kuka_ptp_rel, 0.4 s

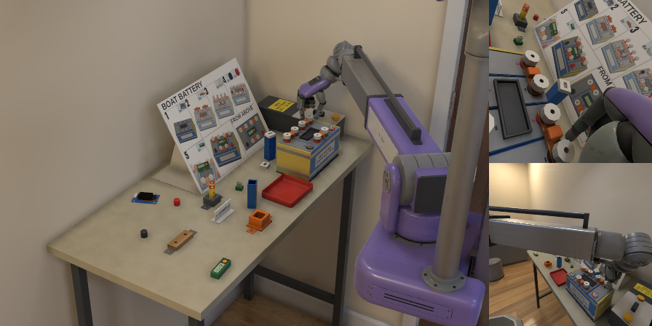R joints 57 89 296 37 -89 -91, 553 -581 130, 0 0 -100, 83 55 0, 12, tips 15 26 122, 15 69 123, 7 36 86, -8 31 78, -18 32 70. Torso joints 697. Base. Camera -220 1504 1245, 37 -78 -50, -90 -44 0

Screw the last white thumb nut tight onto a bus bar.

PTP_REL {A1 -0.02, A2 -0.09, A3 0.1, A4 -0.04, A5 -0.03, A6 -0.18}
GRIP(5.2)
SET_thumb({thumb_x 0.0, thumb_y 0.8, thumb_z 0.1})
SET_index({index_x -0.1, index_y -3.7, index_z 0.0})
